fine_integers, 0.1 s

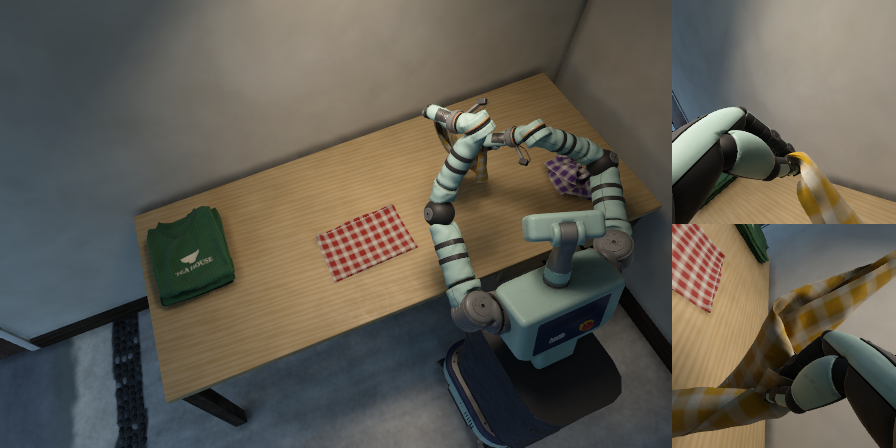R 593 -82 1094, 40 -4 -91, 52 83 19, 0, tips 13 30 105, 17 40 105, 4 41 106. L 645 105 1299, 62 -12 -78, -58 -74 -34, 0, tips 11 -35 105, 18 -40 105, 4 -39 106. Base. Camera -220 658 2394, 50 -12 -86, -38 -92 -9
59308,-8186,109385,7954,26128,1166,0,1261,3021,10493,1748,4016,10485,420,4096,10565,64527,10487,129905,-26389,10682,-9937,0,1095,-3526,10507,1816,-4031,10489,400,-3917,10600,0,0,0

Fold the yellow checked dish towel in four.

60018,-9657,110735,7876,26100,1401,0,1675,6266,8810,1524,1975,9337,419,2942,9880,64607,11192,129323,-25883,12426,-9093,0,1680,-6850,8719,1384,-1855,9269,428,-2705,9835,0,3,0
